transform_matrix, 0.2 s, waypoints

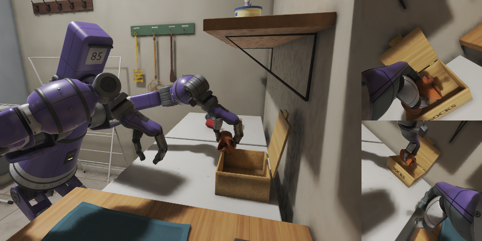R 530 -122 162, 0 0 -100, 93 36 0, 25, tips 15 27 124, 21 67 125, 4 67 125, -13 67 122. L 696 114 144, 6 1 -100, -99 -16 -6, 24, tips 15 -27 124, 21 -65 126, 4 -65 125, -13 -59 122. Base. Camera 867 -631 435, -41 87 -27, 91 42 -1
right matrix: -0.357 0.934 0.000 0.530 0.934 0.357 0.000 -0.122 0.000 0.000 -1.000 0.162; gripper: 0.025; thumb: 0.015 0.027 0.124; index: 0.021 0.067 0.125; middle: 0.004 0.067 0.125; ring: -0.013 0.067 0.122
left matrix: 0.158 -0.986 0.056 0.696 -0.988 -0.157 0.011 0.114 -0.002 -0.057 -0.998 0.144; gripper: 0.024; thumb: 0.015 -0.027 0.124; index: 0.021 -0.065 0.126; middle: 0.004 -0.065 0.125; ring: -0.013 -0.059 0.122
base: 0.000 0.000 0.000

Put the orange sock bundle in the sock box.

right matrix: -0.357 0.934 0.000 0.530 0.934 0.357 0.001 -0.123 0.001 0.000 -1.000 0.162; index: 0.021 0.067 0.126; ring: -0.013 0.068 0.122
left matrix: 0.156 -0.985 0.071 0.737 -0.988 -0.155 0.013 0.114 -0.002 -0.072 -0.997 0.138; gripper: 0.021; thumb: 0.015 -0.029 0.124; index: 0.021 -0.064 0.125; ring: -0.013 -0.060 0.122
